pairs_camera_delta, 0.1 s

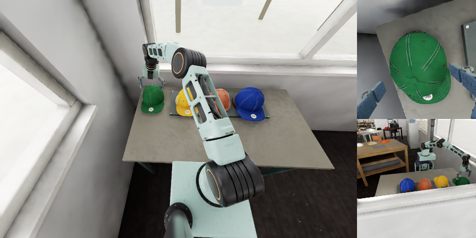R -193 -221 870, -16 52 84, 99 11 12, 138. Base. Camera 731, 0 -53 -85

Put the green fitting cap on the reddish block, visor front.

position x=+0 y=+15 z=+23 rotation rx=+0.1 ry=+0.0 rz=+0.0 | base forward=+0 left=+0 turn_left=+0.0
